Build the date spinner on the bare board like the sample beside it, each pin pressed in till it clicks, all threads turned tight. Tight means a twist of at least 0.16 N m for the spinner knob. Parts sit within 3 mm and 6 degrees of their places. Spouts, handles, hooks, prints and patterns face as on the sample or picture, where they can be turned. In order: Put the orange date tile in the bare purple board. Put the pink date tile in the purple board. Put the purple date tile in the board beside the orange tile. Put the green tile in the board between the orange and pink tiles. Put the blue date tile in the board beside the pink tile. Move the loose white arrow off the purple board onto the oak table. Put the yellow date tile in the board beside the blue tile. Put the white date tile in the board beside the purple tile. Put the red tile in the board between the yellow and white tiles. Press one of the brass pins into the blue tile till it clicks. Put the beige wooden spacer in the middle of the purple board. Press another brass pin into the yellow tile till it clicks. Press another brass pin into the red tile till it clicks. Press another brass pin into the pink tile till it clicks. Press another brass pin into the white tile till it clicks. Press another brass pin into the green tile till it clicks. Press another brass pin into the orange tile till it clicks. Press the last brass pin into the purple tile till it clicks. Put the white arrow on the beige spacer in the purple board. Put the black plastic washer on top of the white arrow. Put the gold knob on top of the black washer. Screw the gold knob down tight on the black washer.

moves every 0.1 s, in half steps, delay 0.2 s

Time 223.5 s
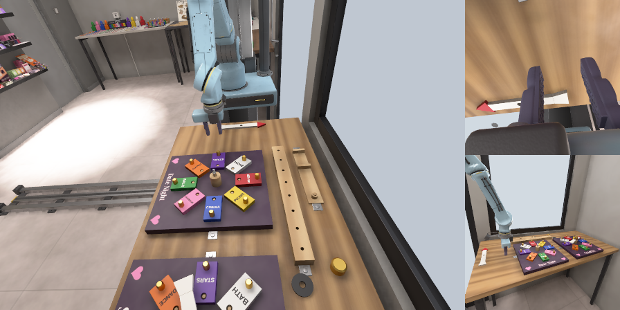C539 R477610420504599509401503514034e479489456

R517502562548590463500
R516500557542588456500
R518500552532588452500
R515510547522584449500
R510522542513578449500
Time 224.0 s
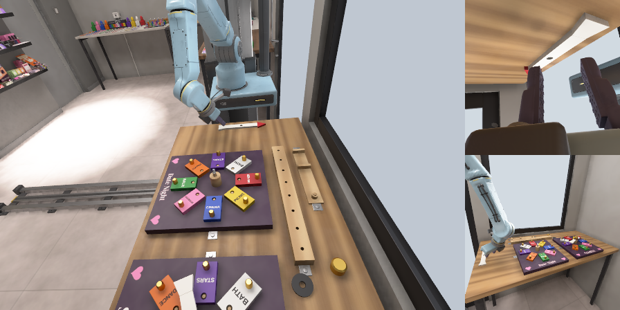C539 R481611437550581531446501584034e464495454

R506530527507554464500
R503534514504528482500
R503526505501510493500
hold
hold
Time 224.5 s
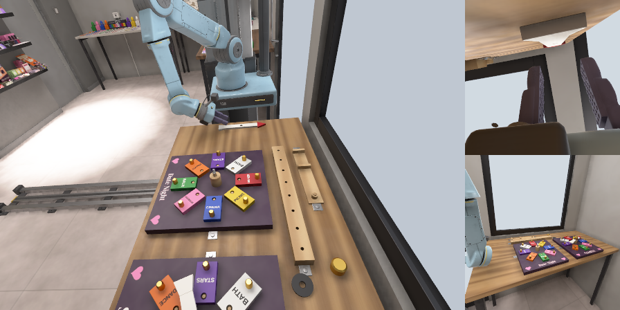C539 R484617446584554499501499600034e437508458

hold
R500508500
R500518500
R501522502
R501518502
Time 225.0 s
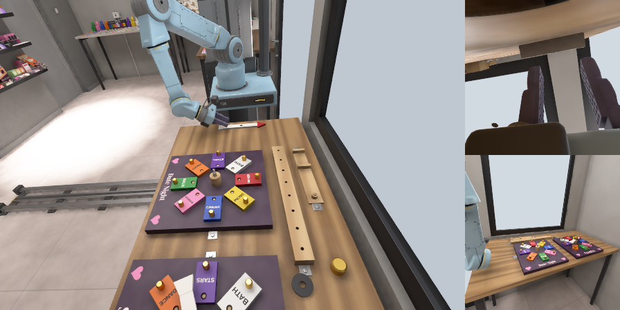C539 R484618446585553498502499600034e435510457

R501510502
hold
R500500500
R500500500500500500478
hold
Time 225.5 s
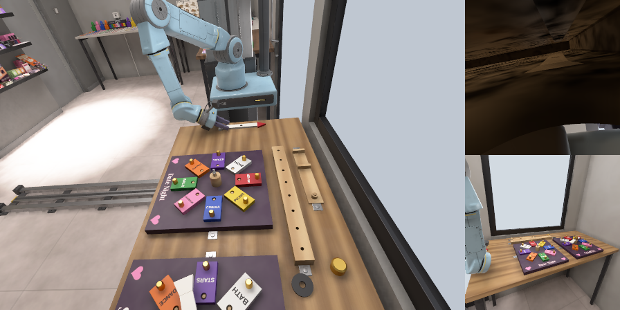C539 R484622446585553498502499600034e433514456

hold
hold
hold
hold
hold
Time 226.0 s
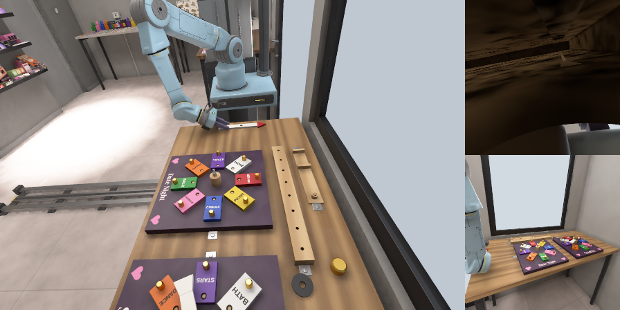C539 R484622446585553498502499600023e433514456

hold
R500484500
R500466500
R500448500
R500434500
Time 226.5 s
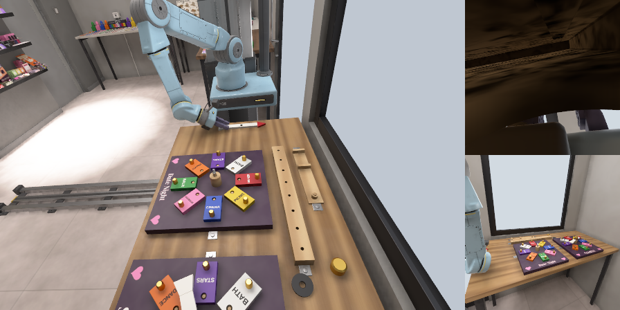C539 R484620446585553498502499600022e435510457

R504426495501502502500
R511426482503506505500
R525442451509518511500
R538464421517530518500
R548486399525540520500
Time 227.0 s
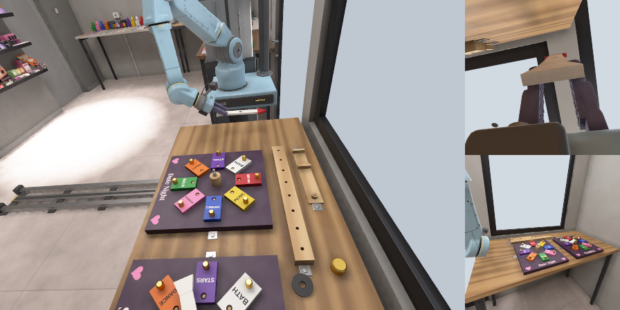C539 R486601443583556496507497600022e448492465

R552500393531544519500
R552504390536546514500
R555504391537548509500
R554504396539548503500
R554504393540550498500
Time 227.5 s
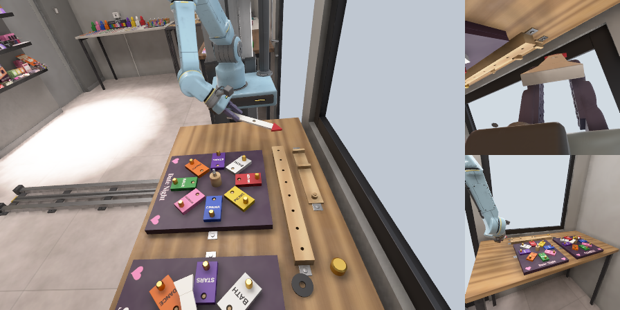C539 R498599418570570486541477588022e469488459

R554504393539552492500
R555504391538556485500
R559504386537558477500
R559502386534560471500
R558500384530562467500
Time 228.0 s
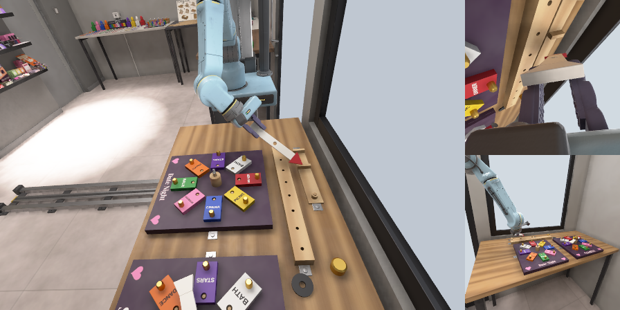C539 R513599389565574482572447545022e488497448

R557500385524564461500
R556502381519566457500
R555500382512568456500
R549500392506564458500e517554474
R541500406502558462500e515550478
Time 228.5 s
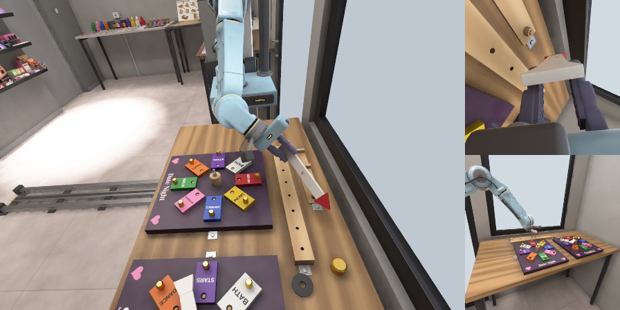C539 R529599357571558460558420486022e498513437

R531502413497554467500e527550482
R528510424495548471500e539556485
R526522428494546473500
R517530444494536481500
R510536469496522489500
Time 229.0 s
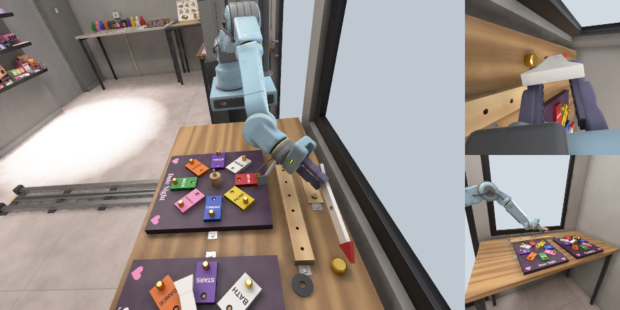C539 R541599331557536426513407465022e506527431

R500532488498510497500
R495518496
hold
hold
hold
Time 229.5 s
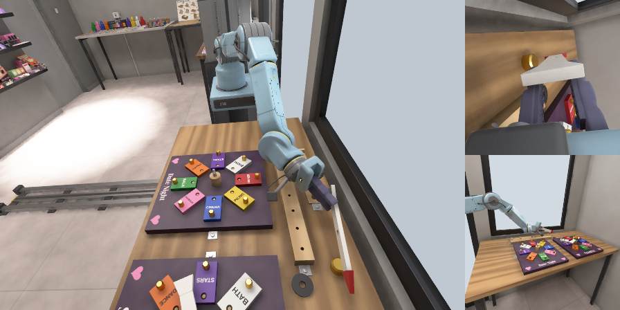C539 R544605323545528415497406467022e512539429

hold
R500510500500502500500
R501518497
R502522499
R501522502
R500516504
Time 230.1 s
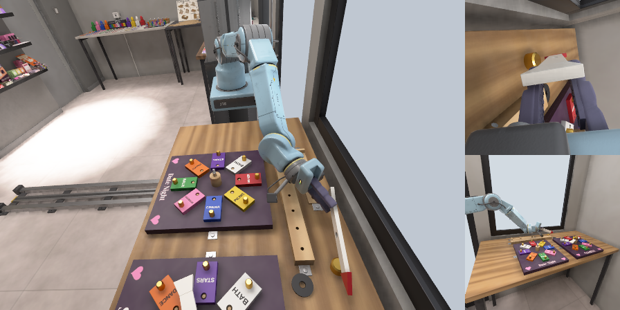C539 R543607322544529415497406467022e513540429

R500510509
R502504515
R504504523
R504504528
R502502529
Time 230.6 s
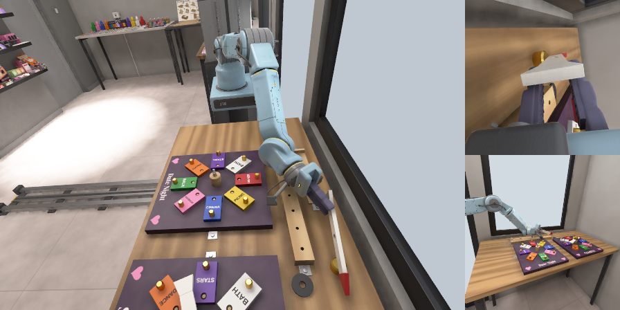C539 R544611325544528415497405468022e514541429

R501500527
R501500527
R501500527
R502500529
R501500527
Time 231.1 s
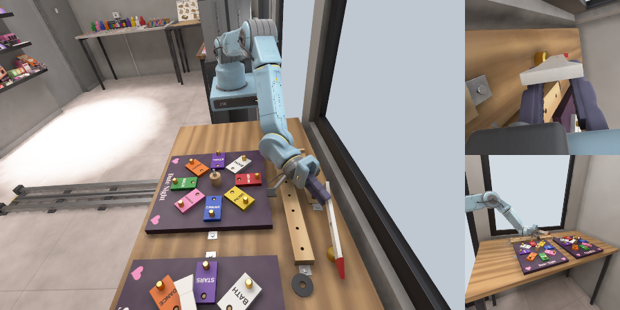C539 R544611332544528415497405468023e516536430

R503500526e517486509
R504500528e515484510
R504502528e508486507
R501502527e507486508
R501500527
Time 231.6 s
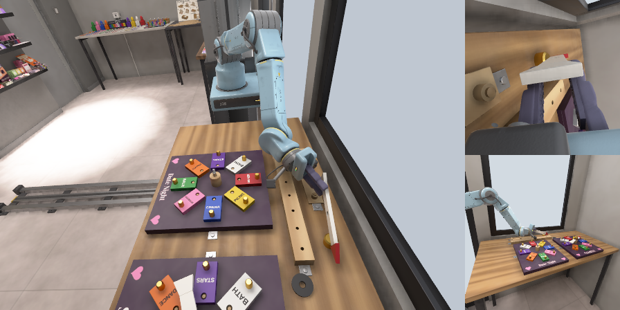C539 R545611339544528415497406467022e519532433

R504500528
R504500528
R504502528
R501500527
R501500527
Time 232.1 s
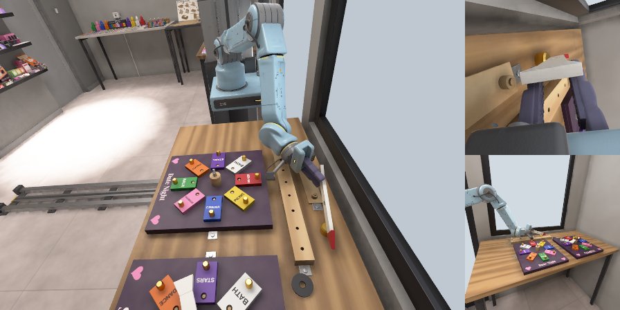C539 R546611347544528415497405467023e522527435

R503500526
R503502521
R502500512
R500496504
R499490498
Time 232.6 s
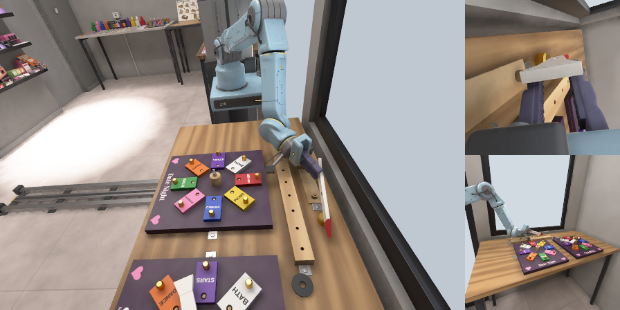C539 R547611354544528415497406467023e523525437

R493476492
R483468491
R460472495e479478503
R442480499e471482498
R447488500
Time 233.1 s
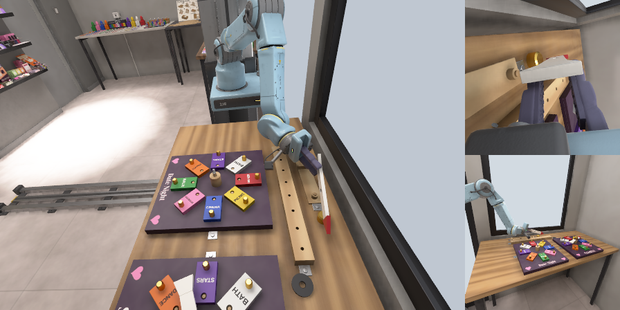C539 R544606353544529415497406467022e520520438

R466492501
R485498502
R496500500
hold
R500500500
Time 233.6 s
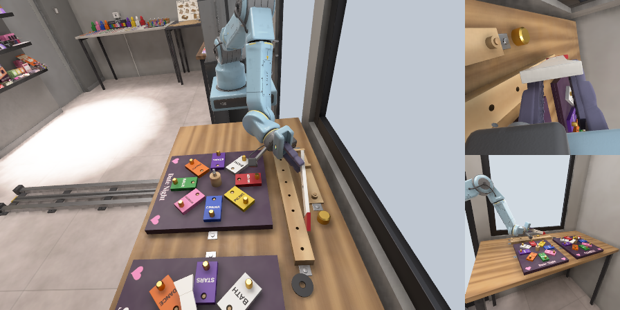C539 R534603353544529415497406467022e515518438

R500498500
R500486500
R499470498501496502500
R496452489510480513500
R491444480517468525500
R485462481516468528500e439468507
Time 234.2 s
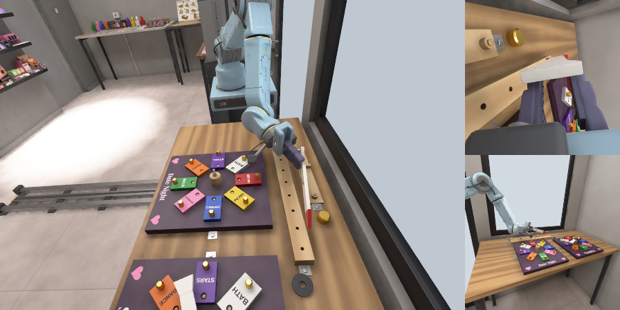C539 R534599353547531417500406465022e514515439

R486482480513470527500
R486496480512472525500
R487496482510472526500e501510493
R486498483510474526500e530518492
R485498478510468534500e547532489
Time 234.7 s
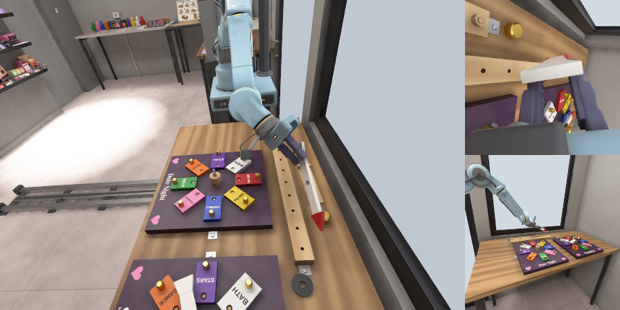C539 R531592347557554438534416458022e501509440

R478500473508464542500e553550484
R477498472508462546500e550564479
R475496468504460551500e529568474
R470494464497458555500
R465494462490456559500
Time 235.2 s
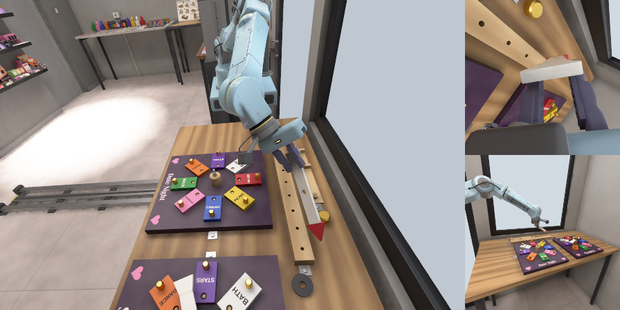C539 R525591340548579462574440470022e512520436

R460492458483456563500
R463504459478460558500
R468528460477466548500
R480544465480478530500
R491542468487490514500
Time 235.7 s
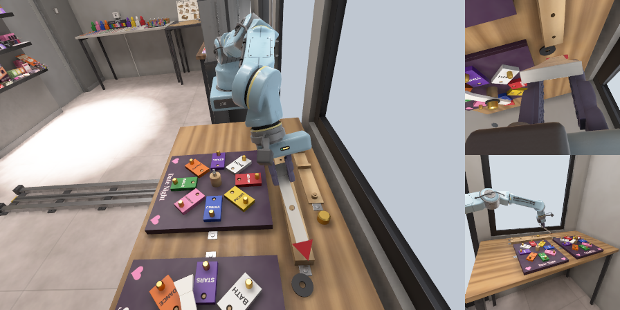C539 R515591329514592463599489510022e512535430

R499528478
R499514489500500500500
R501502497
hold
hold
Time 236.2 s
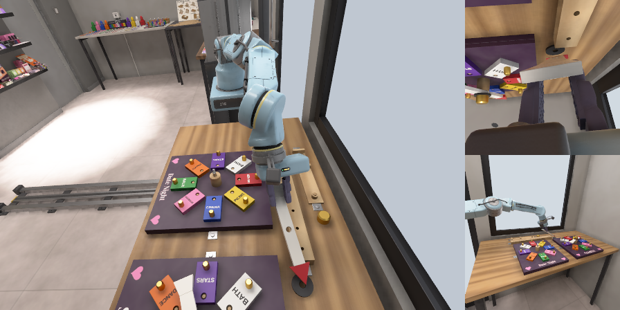C539 R513599323508590457598500518022e510546427

R498504501
R496508500
R496512500
R496514500
R500510500
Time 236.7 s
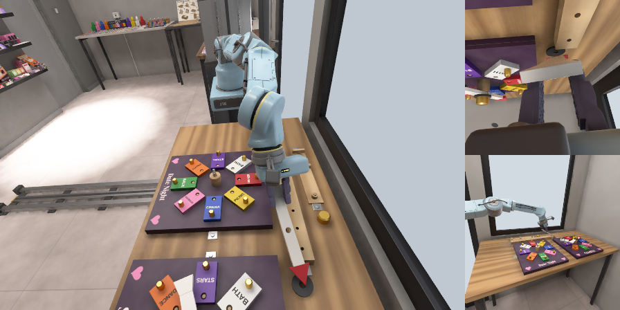C539 R512600323508590457598500518022e510547427

R502506499
R504502500
R509502500
R515500498
R520502498
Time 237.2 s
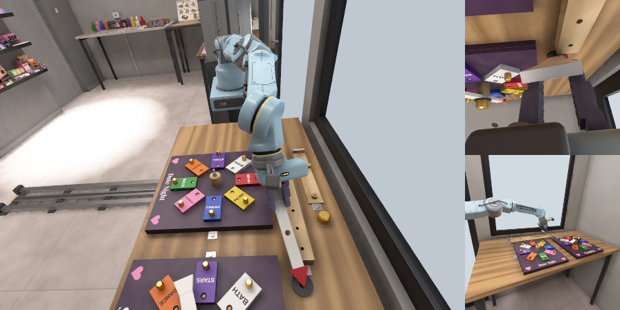C539 R513602323508590457598500518022e510548426

R524502498497498499500
R525502500
R526502501
R526502501
R526502501497500499500
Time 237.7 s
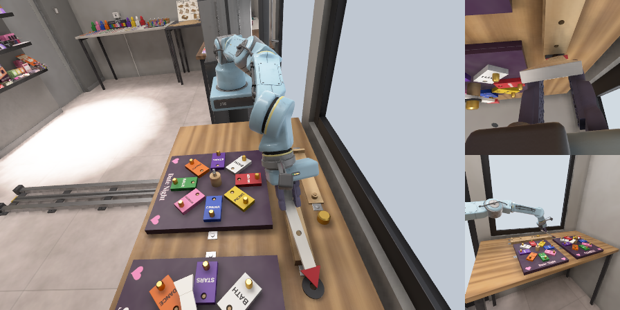C539 R520603323508590456598500518022e512550427

R527500503
R526500506
R524502510
R521500513500498500500
R522500518500496500500
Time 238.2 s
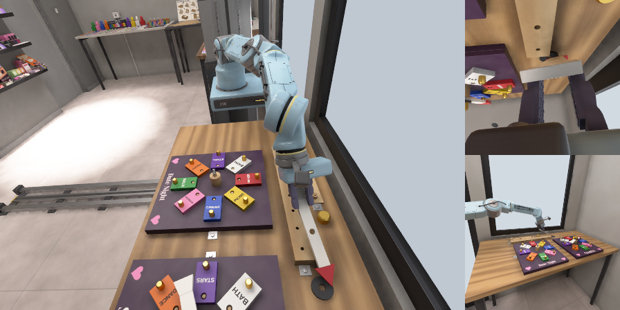C539 R526603324509589455598500518022e516549428

R515498522500496500500
R510498526500496500500
R505498529500496500500
R500500532502494499500
R496500534503494501500
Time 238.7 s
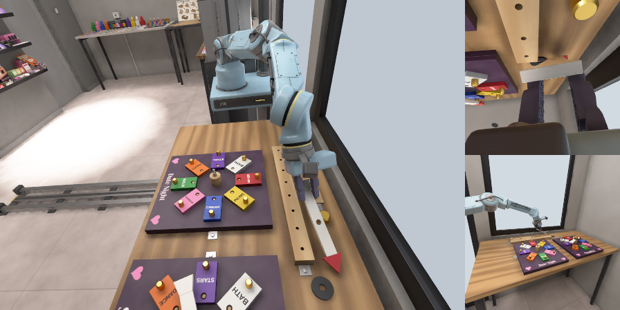C539 R530603331510589455597500522022e525538433

R496500534501494502500
R499498535
R496498534502496499500
R495500535
R495500535500496500500
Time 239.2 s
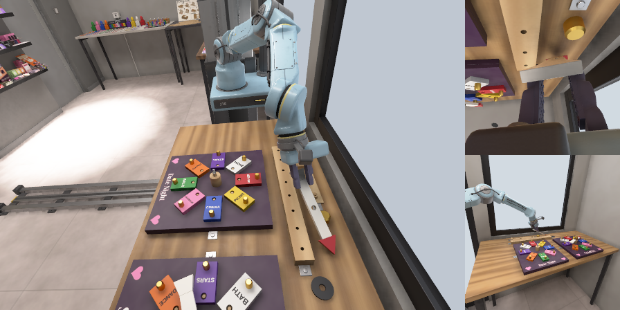C539 R530603340512589457596500527022e528527438

R497500536
R495500532500498500500
R498500524
R500500516
R502496508
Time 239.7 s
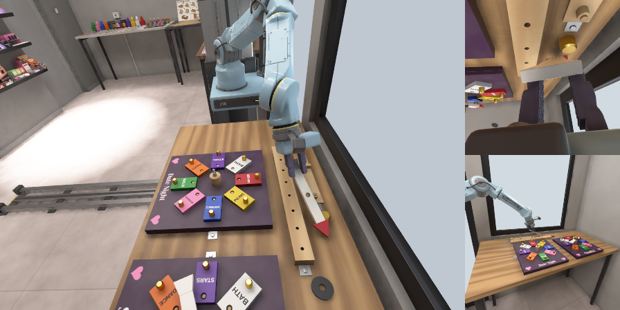C539 R529603349513589457595500530022e528519442

R500490500
R499478498
R500468500
R500470500
R499480498
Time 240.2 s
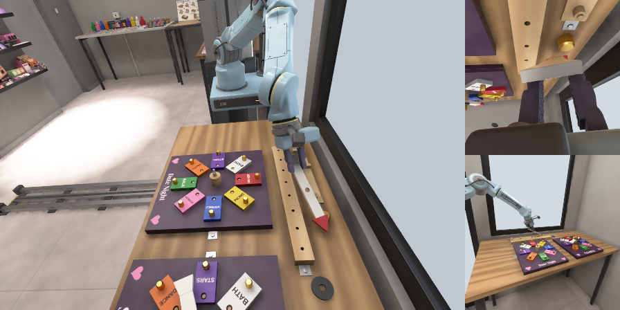C539 R529600350513589457595500530022e529516444

R500490500
hold
hold
hold
R496500484
R492498465500504500500
